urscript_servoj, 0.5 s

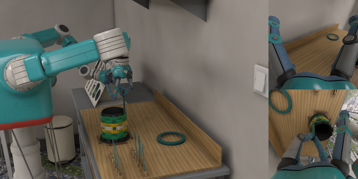R joints 99 56 -86 109 -75 79 116, 421 -161 1045, 0 2 -100, -71 70 1, 0, tips 0 -6 123, 82 0 119, 0 5 123, -79 0 120. L joints 83 65 -113 118 -58 -40 -80, 511 141 1012, 70 -70 -14, -43 -57 70, 126, tips 0 94 109, 92 0 111, 0 -94 110, -95 0 109. Torso joints 474. Base. Camera -1 -1533 1492, 31 91 -29, 94 -34 -4
servoj([1.7337, 0.9687, -1.5055, 1.9068, -1.3100, 1.3805, 2.0295]) # right
rq_move(255) # right
set_thumb([0.000, -0.006, 0.123]) # right
set_index([0.082, 0.000, 0.119]) # right
set_middle([0.000, 0.005, 0.123]) # right
set_ring([-0.079, 0.000, 0.120]) # right
servoj([1.4533, 1.1339, -1.9802, 2.0660, -1.0102, -0.6936, -1.3935]) # left
rq_move(0) # left
set_thumb([0.000, 0.094, 0.109]) # left
set_index([0.092, 0.000, 0.111]) # left
set_middle([0.000, -0.094, 0.110]) # left
set_ring([-0.095, 0.000, 0.109]) # left
set_torso([0.474])
set_base([0.000, 0.000, 0.0000])

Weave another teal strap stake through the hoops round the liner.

servoj([1.6653, 0.9439, -1.5373, 1.9084, -1.3761, 1.3216, 2.0389]) # right
set_thumb([0.000, 0.000, 0.120]) # right
set_middle([0.000, -0.004, 0.119]) # right
set_thumb([0.000, 0.093, 0.109]) # left
set_index([0.094, 0.000, 0.109]) # left
set_middle([0.000, -0.094, 0.109]) # left
set_ring([-0.094, 0.000, 0.109]) # left
set_base([0.000, 0.000, 0.0001])
